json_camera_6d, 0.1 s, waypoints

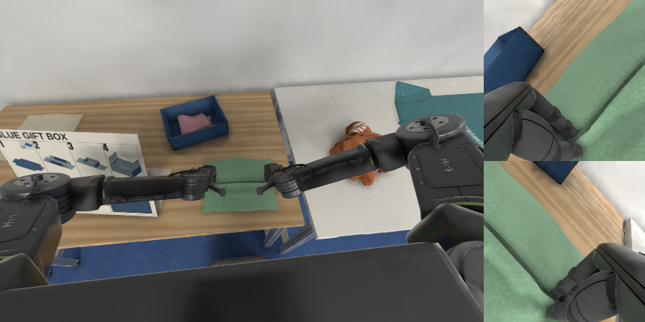R 100 73 700, 0 54 84, -17 -83 53, 5, tips 13 26 106, 18 44 106, 4 44 107, -11 39 103, -23 40 92. L -109 79 697, 1 53 85, -11 84 -53, 4, tips 13 -27 106, 18 -42 106, 3 -43 106, -11 -38 103, -23 -40 92. Base. Head -6 57. Camera 646, 0 -54 -84
{"right": {"position": [0.100, 0.073, 0.700], "rotation": [-0.985, 0.145, -0.095, -0.173, -0.832, 0.527], "gripper": 0.005, "thumb": [0.013, 0.026, 0.106], "index": [0.018, 0.044, 0.106], "middle": [0.004, 0.044, 0.107], "ring": [-0.011, 0.039, 0.103], "little": [-0.023, 0.040, 0.092]}, "left": {"position": [-0.109, 0.079, 0.697], "rotation": [0.994, 0.086, -0.062, -0.106, 0.842, -0.529], "gripper": 0.004, "thumb": [0.013, -0.027, 0.106], "index": [0.018, -0.042, 0.106], "middle": [0.003, -0.043, 0.106], "ring": [-0.011, -0.038, 0.103], "little": [-0.023, -0.040, 0.092]}, "base": [0.000, 0.000, 0.000], "head": [-0.101, 1.001]}

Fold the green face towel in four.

{"right": {"position": [0.100, 0.072, 0.697], "rotation": [-0.985, 0.146, -0.094, -0.173, -0.832, 0.528], "gripper": 0.000, "thumb": [0.013, 0.043, 0.101], "index": [0.017, 0.035, 0.103], "middle": [0.003, 0.039, 0.104], "ring": [-0.010, 0.038, 0.102], "little": [-0.023, 0.041, 0.092]}, "left": {"position": [-0.110, 0.077, 0.694], "rotation": [0.994, 0.087, -0.060, -0.105, 0.842, -0.529], "gripper": 0.000, "thumb": [0.014, -0.043, 0.101], "index": [0.017, -0.034, 0.103], "middle": [0.003, -0.039, 0.104], "ring": [-0.011, -0.038, 0.102], "little": [-0.023, -0.040, 0.092]}, "base": [-0.001, -0.001, -0.001], "head": [-0.100, 1.000]}
